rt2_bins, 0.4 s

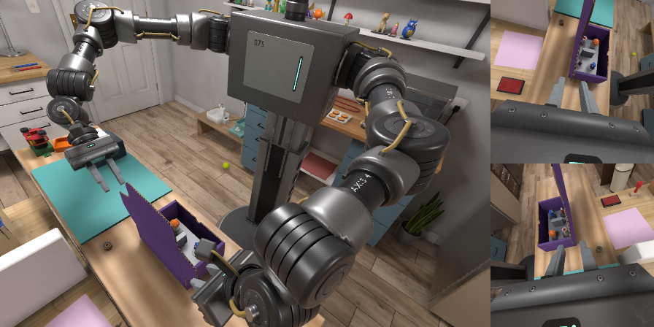R 612 -184 1050, 10 76 -64, 99 -14 0, 28. L 660 169 1055, -10 -66 -74, -99 14 1, 28. Base. Camera 816 311 1510, -68 -37 -63, -54 83 9

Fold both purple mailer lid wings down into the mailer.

0 129 134 123 128 128 128 189 127 122 121 126 128 130 190 128 128 128
